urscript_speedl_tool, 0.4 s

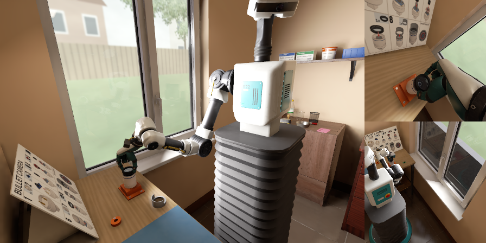R -260 407 680, -1 100 0, -94 -1 34, 31, tips 15 15 124, 15 77 125, 7 45 63, -10 42 56, -22 41 51. Base. Camera 520, -1 28 96, 100 5 0

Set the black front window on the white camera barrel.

speedl(in_tool([0.001, 0.000, 0.014, 0.00, 0.00, 0.00]), a=5)
rq_move(212)
set_thumb([0.000, 0.000, 0.000])
set_index([0.000, 0.000, 0.000])
set_middle([0.000, 0.000, 0.000])
set_ring([0.000, 0.000, 0.000])
set_little([0.000, 0.000, 0.000])
set_base([0.000, 0.000, 0.000])
